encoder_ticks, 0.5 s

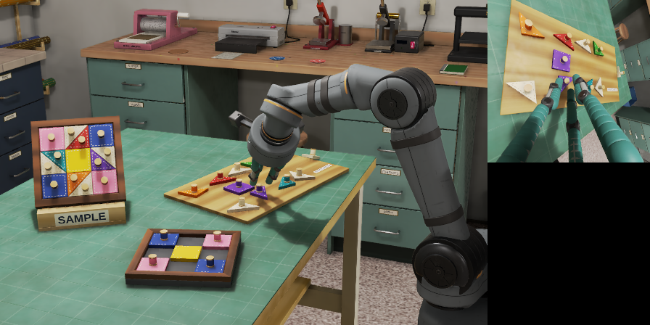R joints -71 83 14 96 -57 52 145, 552 -91 65, 39 -57 -72, 40 -60 69, 26. Torso joints 538. Camera 7 1317 641, 36 -87 -34, -93 -38 -2
1241,2993,2206,3143,1401,2636,3700,26,538

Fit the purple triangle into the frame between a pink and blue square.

1251,3006,2240,3147,1393,2586,3734,26,538
